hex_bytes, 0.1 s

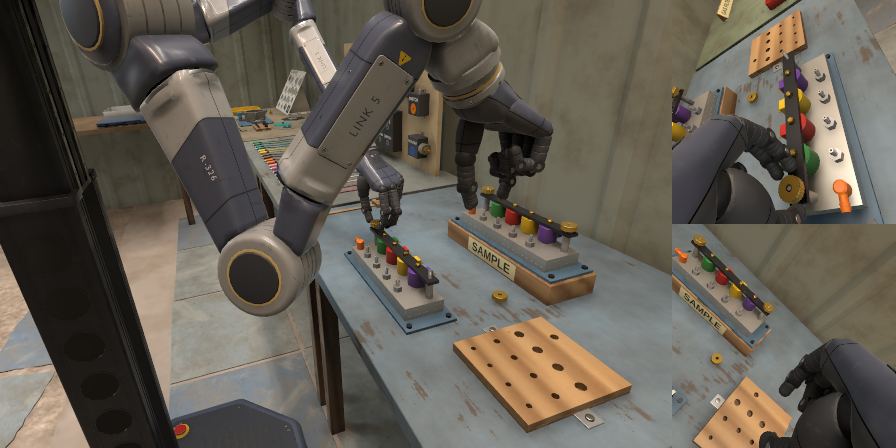R 173 173 455, 0 100 0, 88 0 48, 23, tips 15 21 124, 15 73 125, 7 44 74, -10 40 66, -21 39 59. L 66 338 764, -1 100 0, -61 0 80, 29, tips 14 -25 124, 24 -69 125, 7 -69 125, -10 -41 64, -21 -39 58. Base. Camera 425, -2 41 91, 100 5 0

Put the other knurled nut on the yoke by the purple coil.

800800800800800800C428008008008008008008008008008008008008008008007F67FA7F881580A6F3B148008008008008008008008008008008008007F87FF80D800800800
